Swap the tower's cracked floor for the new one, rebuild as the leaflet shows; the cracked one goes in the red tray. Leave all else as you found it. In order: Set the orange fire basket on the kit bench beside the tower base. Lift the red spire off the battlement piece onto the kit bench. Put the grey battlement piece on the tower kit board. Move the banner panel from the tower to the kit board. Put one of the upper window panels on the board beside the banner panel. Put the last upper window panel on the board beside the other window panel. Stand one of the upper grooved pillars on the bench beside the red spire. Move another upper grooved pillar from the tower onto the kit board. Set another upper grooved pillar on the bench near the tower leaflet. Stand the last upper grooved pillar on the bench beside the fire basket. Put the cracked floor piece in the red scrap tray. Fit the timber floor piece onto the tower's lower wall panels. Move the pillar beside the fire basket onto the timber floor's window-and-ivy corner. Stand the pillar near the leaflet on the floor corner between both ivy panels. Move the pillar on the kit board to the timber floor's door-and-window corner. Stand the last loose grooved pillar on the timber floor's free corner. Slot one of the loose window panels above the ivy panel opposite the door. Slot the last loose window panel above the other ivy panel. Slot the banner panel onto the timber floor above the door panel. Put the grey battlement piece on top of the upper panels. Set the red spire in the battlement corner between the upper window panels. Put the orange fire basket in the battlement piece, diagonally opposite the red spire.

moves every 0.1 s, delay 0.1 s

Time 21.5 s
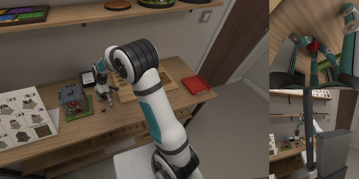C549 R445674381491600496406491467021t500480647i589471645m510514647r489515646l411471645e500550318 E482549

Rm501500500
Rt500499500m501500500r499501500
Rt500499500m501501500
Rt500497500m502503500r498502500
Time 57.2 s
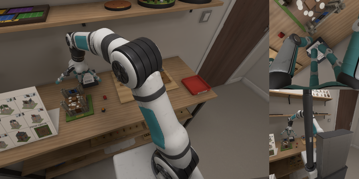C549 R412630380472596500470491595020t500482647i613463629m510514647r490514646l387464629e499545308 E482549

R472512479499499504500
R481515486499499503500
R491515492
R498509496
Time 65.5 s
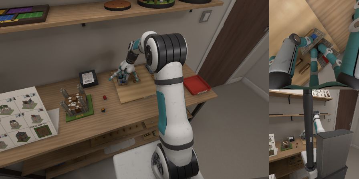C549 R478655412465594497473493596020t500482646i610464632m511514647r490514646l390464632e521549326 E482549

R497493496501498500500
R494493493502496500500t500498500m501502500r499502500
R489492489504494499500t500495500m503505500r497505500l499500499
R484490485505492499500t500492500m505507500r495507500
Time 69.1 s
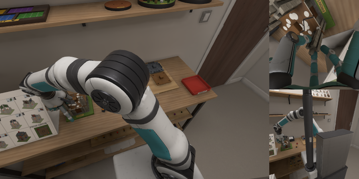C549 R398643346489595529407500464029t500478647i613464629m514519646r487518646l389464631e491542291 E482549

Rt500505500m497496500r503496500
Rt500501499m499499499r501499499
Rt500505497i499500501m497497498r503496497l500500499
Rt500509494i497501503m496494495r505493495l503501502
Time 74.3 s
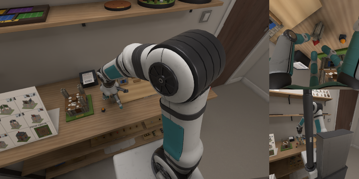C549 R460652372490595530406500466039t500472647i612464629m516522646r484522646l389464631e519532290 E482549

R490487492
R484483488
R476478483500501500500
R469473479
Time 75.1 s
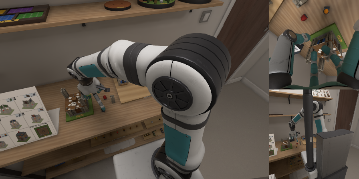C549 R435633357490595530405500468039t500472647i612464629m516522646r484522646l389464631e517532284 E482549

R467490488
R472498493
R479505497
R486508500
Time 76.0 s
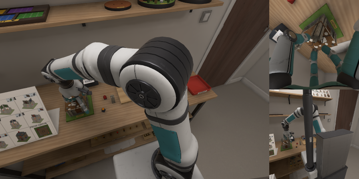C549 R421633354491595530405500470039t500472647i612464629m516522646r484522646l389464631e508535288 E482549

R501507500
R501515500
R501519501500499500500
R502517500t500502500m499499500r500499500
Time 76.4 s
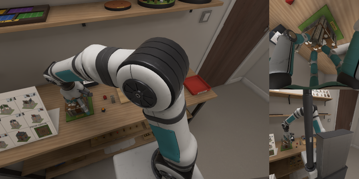C549 R420639354491595530405500469039t500472647i612464629m516522646r484522646l389464631e506536289 E482549

R502512500t500505500m498497500r502497500
R501506500500500501500t500505500
R501502499t500505500m497496500r503497500
Rt500505500m497496500r503497500
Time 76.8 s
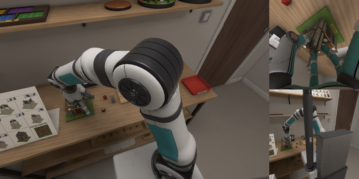C549 R421643354490595529405500469030t500478647i612464629m514519646r486519646l389464631e505536290 E482549

Rt500505500r503497500
Rt500505500m497496500r502496500
Rt500500499m500499500r501498500
Rt500504497i500500501m498497498r502497498l499500499
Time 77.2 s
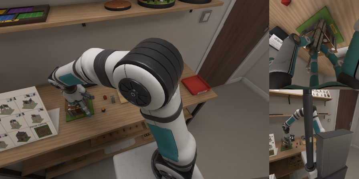C549 R421643354490595529405500469026t500480648i612464629m512517647r488517647l389464631e505536290 E482549

R501499500t500509495i498501502m496494496r504494496l502501502
Rt500512494i494502505m494492495r505493495l505502504
R502498500i494502505m495493496l507502506
R502493499i494502505r504493496l507502505
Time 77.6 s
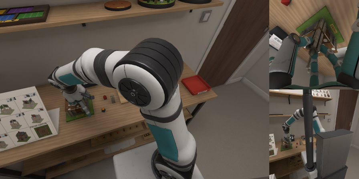C549 R421643355490595529405500469023t500482646i608465633m511517646r489517646l393466635e505536290 E482549

R501489499i494502505l506502505
R501488499i494502505m496492496l506502504
R502491500i494502504l506502504
R504493501i493502504l503501502
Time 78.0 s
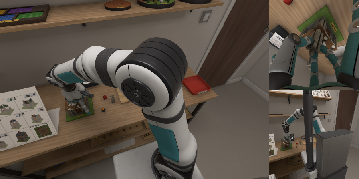C549 R421639354490595529405500469023t500481646i602467638m511516646r489517646l401468640e506535289 E482549

R508494502i493502504l504501502
R513495504i493502504
R518496507i494502503l503501502
R526497510i494502503r503493497l504501502
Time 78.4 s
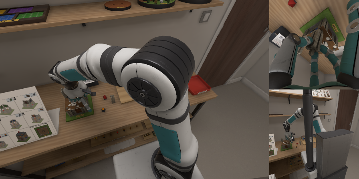C549 R425637356490595529405500469023t500481646i594470643m511516646r489517646l405469642e510534288 E482549

R535496514
R546497519500499500500
R555498523
R560501526i499500501r503492496l502501501
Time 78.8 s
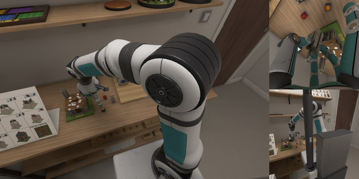C549 R447636366489595529405499468023t500481646i590471644m511516646r489517646l408470644e519532285 E482549

R560505525
R555512522
R548518519501499499500
R542526515
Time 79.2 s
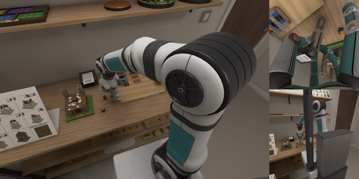C549 R467641374489595529406499467023t500481646i589471645m511516646r489516646l410471645e525531284 E482549

R537531512
R528531508500500500500
R518527505
R509521502
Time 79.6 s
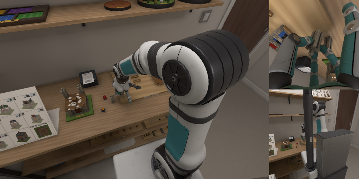C549 R479655378489595529406499467023t500481646i589471645m511516646r489516646l410471645e524532290 E482549

R504516500
R502511499m497492496l501500500
R501507499
R501503500
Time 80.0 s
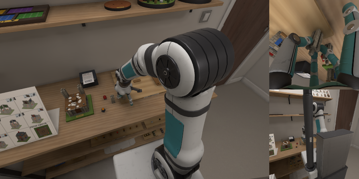C549 R480660378489595529406500467023t500481646i589471645m511516646r489516646l411471645e522533293 E482549

hold
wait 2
Rt500505498m499496498r502496498
R501498499t500501500m500499500r500499500
Rt500499500m500501500r500501500
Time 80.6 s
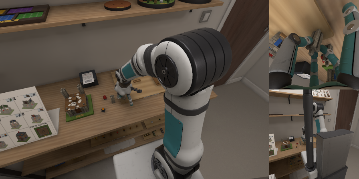C549 R480661378489595529406500467024t500481646i589471645m512516646r489516646l411471645e522533293 E482549

Rm500501500r499501500
Rt500500499m501501500
Rt500499500m501501500r499501500
Rt500495500i502500499m503504500r497504500l499500499
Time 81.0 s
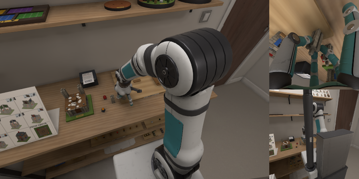C549 R480660378489595529406500467027t500479647i589471645m512518646r488518646l411471645e522533293 E482549

R501497499t500493500i512496493m504504500r496504500l488496493
R501490499i517494489m503503500l484495491
R502483499t500497500i518494488l485495491
R502480500i512496491l488496491
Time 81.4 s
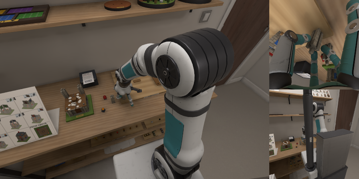C549 R480658378489595529406500467038t500473647i601467638m516522646r484522646l399467638e524532291 E482549

R501482500i508498494l491497493
R501485500i504499496
R501489499
R500491499i502499498
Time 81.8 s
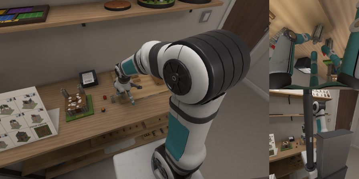C549 R480651378489595529406500467039t500472647i611464631m516522646r484522646l389464631e525531287 E482549

R498492499l499500499
R494492499
R489491498
R481489496
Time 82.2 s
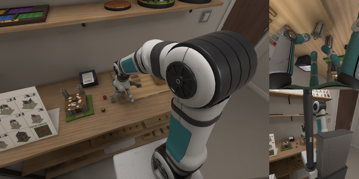C549 R477647378490595529406500467039t500472647i613463629m516522646r484522646l388464630e525531286 E482549

R471487495
R460485493
R450483492
R442482490
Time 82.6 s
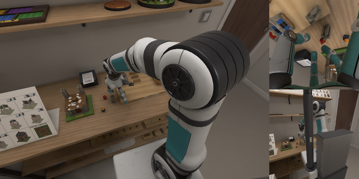C549 R463642376490595529406500467039t500472647i613463629m516522646r484522646l388464629e521532287 E482549

R437481489
R435481490
R436483491500499501500
R438486492
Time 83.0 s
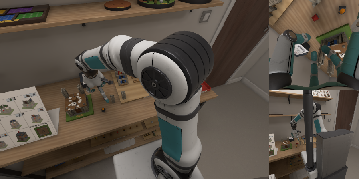C549 R435634372490595529406500467039t500472647i613463629m516522646r484522646l388464629e510535292 E482549

R440488493
R441490494
R441493495
R447498496
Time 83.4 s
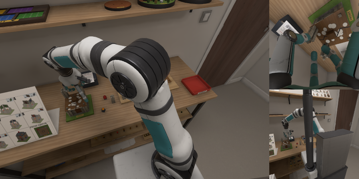C549 R409630369490595529406500466039t500472647i613463629m516522646r484522646l388464629e495543298 E482549

R457502498
R471506499
R482508499
R493506500
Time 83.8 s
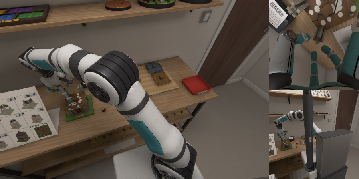C549 R392632369490595529406500466039t500472647i613463629m516522646r484522646l388464629e484550301 E482549

R499502500
hold
hold
R501506499
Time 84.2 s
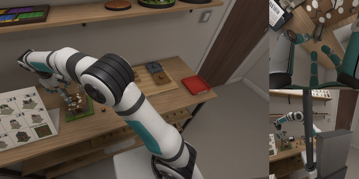C549 R390633369489595529406500466039t500472647i613463629m516522646r484522646l388464629e484551301 E482549

R501514499
R501518499500499500500
R502516499t500502500m499499500
R502511499t500505500m498496500r502497500
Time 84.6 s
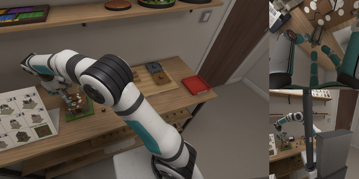C549 R390639369489595529406500465039t500472647i613463629m516522646r484522646l388464629e483552302 E482549

R502506499t500505500
Rt500505500m497496500r502497500
Rt500505500m497496500r503497500
R501499500t500505500r502497500
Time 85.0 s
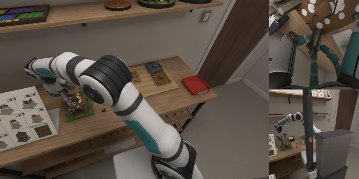C549 R390642369489595529406500465030t500478647i613463629m513518646r486519646l388464629e482552302 E482549

Rt500505500m497496500r502497500
Rt500500499m500500499r502496500
Rt500502499m499498499r500499500
Rt500507496i498501502m497495497r502497498l502500502
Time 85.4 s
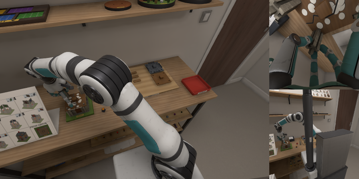C549 R390642369489595529406500465026t500479647i613463629m512517647r488517647l388464629e482553302 E482549

Rt500512495i494502505m495492496r504495496l506502505
Rt500513494m494491495r505493495
Ri494502505l506502505
Ri494502505m495490495l506502505
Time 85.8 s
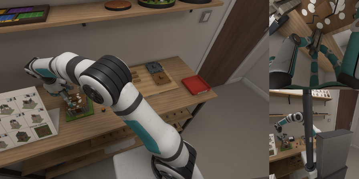C549 R390642369489595529406500465023t500482646i607465634m511517647r489517646l393465634e482553302 E482549

Ri494502505l506502505
Ri494502504l506502504
R501497499500500500500i494502504l506502504
R501493499i494502504l506502504
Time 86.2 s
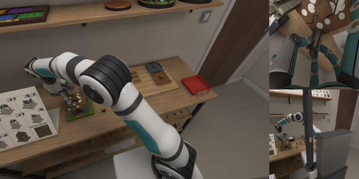C549 R390642369489595529406500465023t500482647i600467639m511517646r489517646l400468640e482553302 E482549

R501489499t500511494i493502504l507502504
R502488499i493502504
R501490500
R500492501500498500500i495502502r503492497l503501501
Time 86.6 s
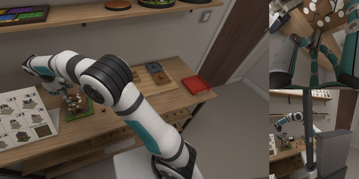C549 R390638369489595529406500465023t500482647i593470643m511517646r489517646l407470643e483552302 E482549

R498494503499496499500
R494495506499493499500i497501501l503501501
R491497510499489499500
R486499514499483499500
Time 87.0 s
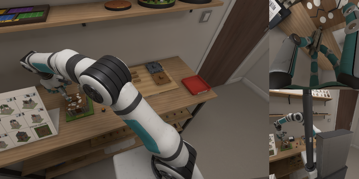C549 R387637372488596526410501456023t500482647i589471645m511517646r489517646l410471644e481554304 E482549

R482502517499477499500
R479508519499473499500m496489495
R477513520499471500500
R477519519499470501500
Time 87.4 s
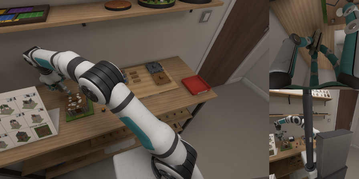C549 R378640379481596518433501425023t500482647i589471645m511516647r489516646l410471645e474566312 E482549

R478524516500470502500
R481529513501472503500
R482530509501475504500
R487528506501480504500
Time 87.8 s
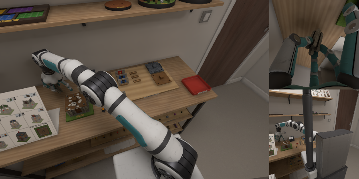C549 R368653385472596508469499405023t500482647i589471645m511516647r489516646l410471645e468583320 E482549

R492525503501487503500
R496518501501493502500
R499513499
R501509499
